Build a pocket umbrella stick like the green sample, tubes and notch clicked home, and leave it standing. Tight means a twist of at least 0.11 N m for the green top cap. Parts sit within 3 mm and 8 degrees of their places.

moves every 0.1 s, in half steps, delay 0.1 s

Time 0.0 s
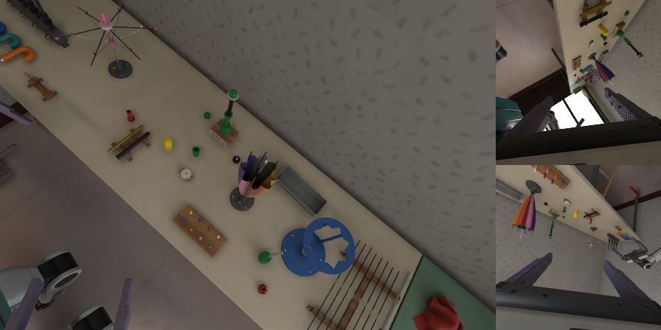C564 R459632248501533595400502500128e488673155 L395666320588535467546457577128e292694310

hold
R500496500 L500496500
R500486500e500486500 L500486500e500486500
R500474500e499474498 L500474500e499472498
R500460500e500462500 L500462500e500462500
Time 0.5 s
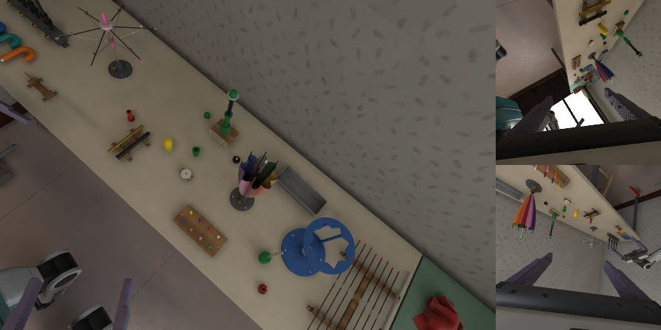C564 R460630249501533595400502500128e488672156 L395664320588535467546457577128e292693310

R500452500e504450502 L500452500e501456504
R500452500e504450502 L500452500e501454504
R500456500e501456502 L500454500e499456503
R500458500e500458500 L500458500e501458502
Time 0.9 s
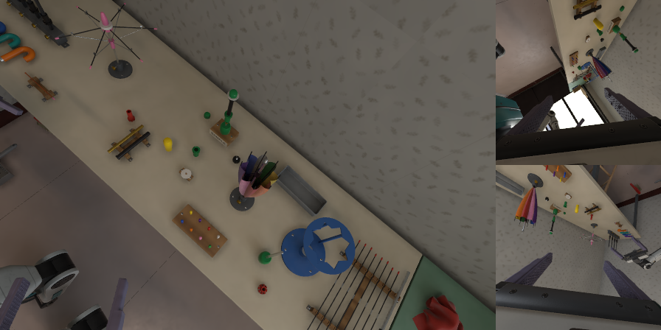C564 R460620248501533594400502500128e488662156 L395654320588535467546457577128e292684311

R500460500e500460500 L500460500e500462500
R500464500e499464498 L500464500e501464497
R500464500e499464498 L500464500e501462497
R500460500e500460500 L500460500e500460500
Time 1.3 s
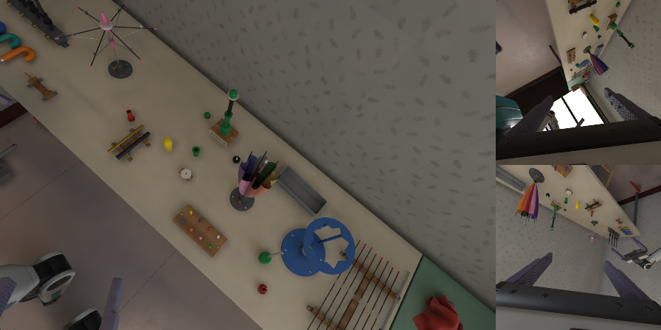C564 R460610248501533595400502500128e488651156 L395644320588535467546457577128e292672311

R500462500e500462500 L500460500e500462500
R500464500e500464500 L500462500e500462500
R500462500e500464500 L500464500e499464498
R500462500e500462500 L500464500e501464497
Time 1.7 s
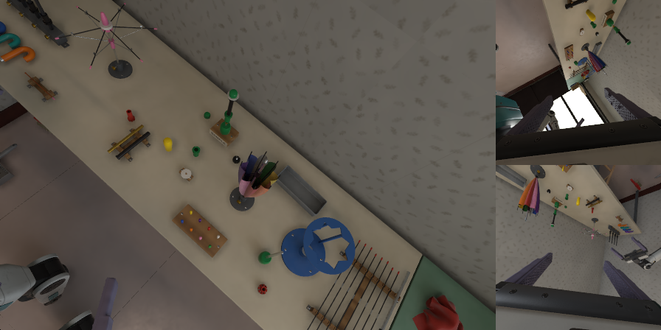C564 R460602248501533595400502500128e488644156 L395636320588535467546457577128e292666311

R500470500e496470498 L500470500e500466493
R500482500e495482496 L500482500e500476493
hold
hold
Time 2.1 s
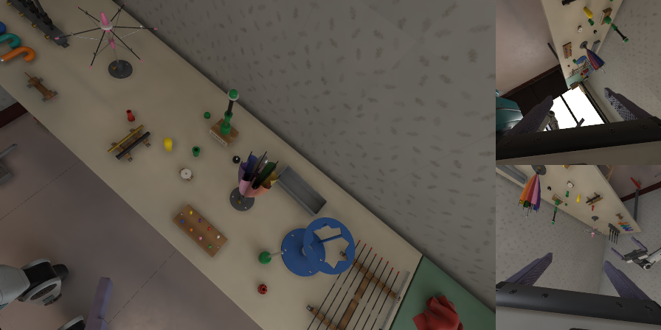C564 R459597248500533594400502500128e488638155 L395631320588535467546457577128e292659310

hold
hold
hold
B502500500
B511500500
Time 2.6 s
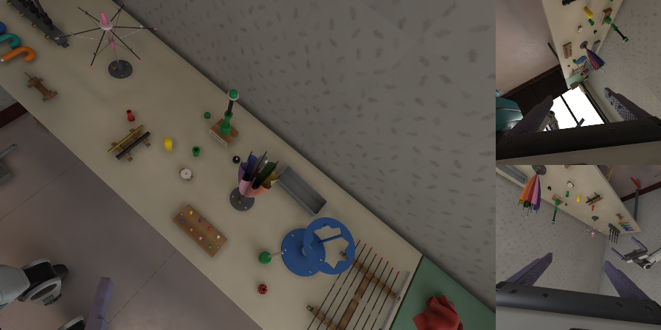C564 R460597248501533595400502500128e488638155 L395631320588535467546457577128e292659310

B525500501
B539500501
B550500501
B556500501
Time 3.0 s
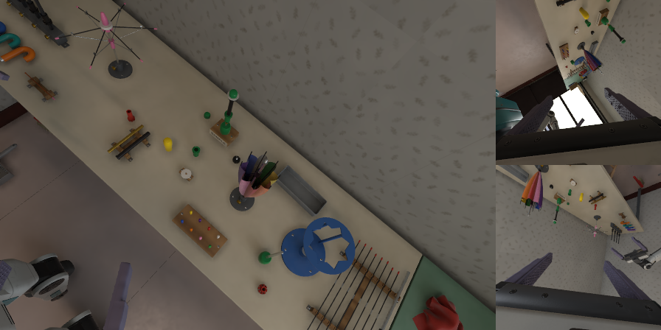C564 R467597255501533595400502500128e495638162 L402630326588535468546456577128e299659316

B559500502
B557500502
B552500502
B543500501
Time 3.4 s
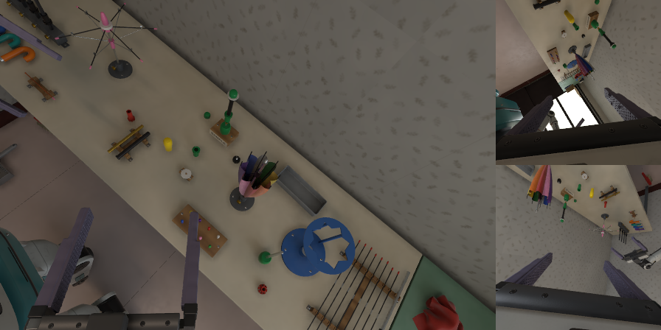C564 R487597272500533594400502499128e515638179 L421631343588535468546457578128e318659332

B531500501
B517500500
R495498496
hold
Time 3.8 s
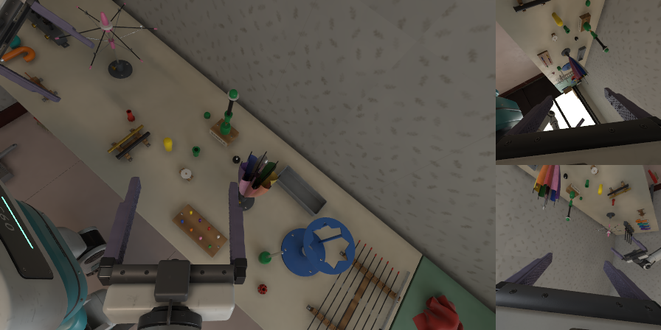C564 R498597282500533594400502499128e527638188 L433631352588535468546457578128e329659342

hold
hold
hold
hold
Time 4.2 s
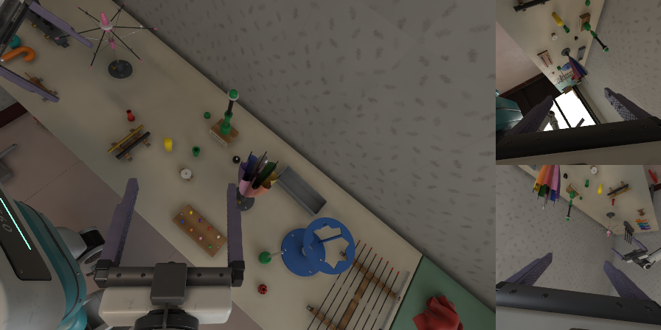C564 R497597281500533595400502499128e526638188 L432631352588535468546457578128e329659341

hold
R502496499494498502500
R502490496486494507500
R505482489475486517500
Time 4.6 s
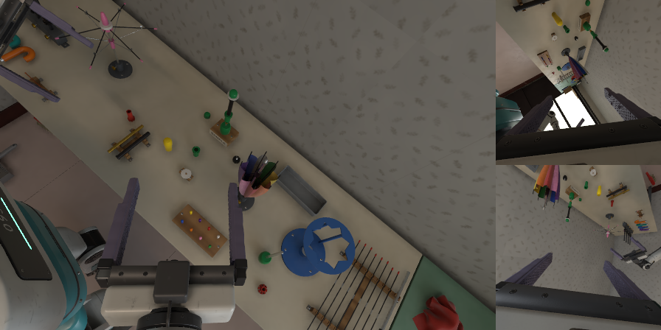C564 R498596281498536593400501498128e527636188 L432631352588535468546457578128e329659341

R509478482467480527500
R516480477463478541500
R524486475460478553500
R531496475466484561500e502482499
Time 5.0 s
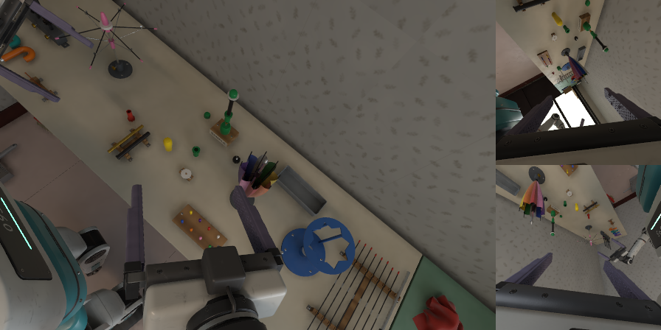C564 R500592277473554579405473486128e530625194 L432631352588535468546457578128e329659341

R538506475472492566460
R547520476474500570460
R548530482476506569460
R552540487474512565500
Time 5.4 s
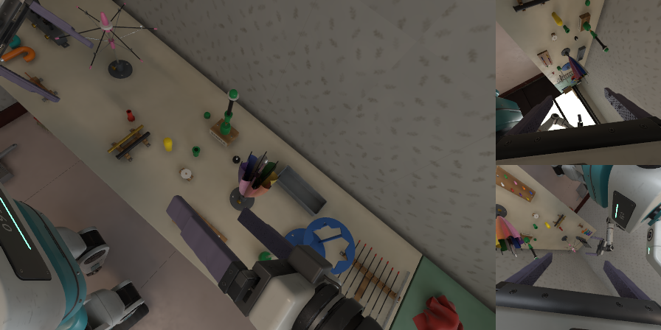C564 R509594271441548565432427492128e530625193 L432631352588535468546457578128e329659341

R555550490470518563500
R557560496469524561460
R557568503467530558460
R555576507464538550469
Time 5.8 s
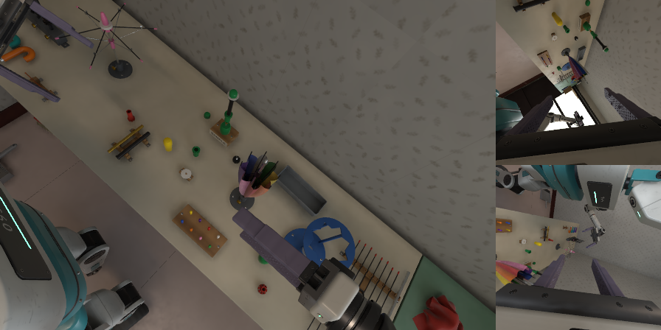C564 R522606270432530567476405519057e527633186 L432631352588535468546457578128e329659341

R552580513462544544500
R548582518466550539500
R547584524469554537500
R543580525474558534500
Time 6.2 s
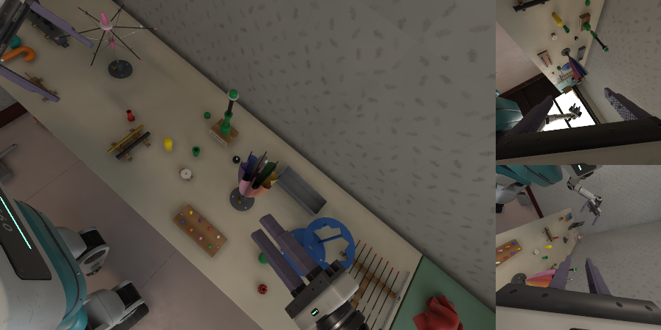C564 R533624273448529580520412544036e521636173 L432631352588535468546457578128e329659341

R540576524480562532500
R535570525488562529500
R532564522495560529500
R530558521503558527500
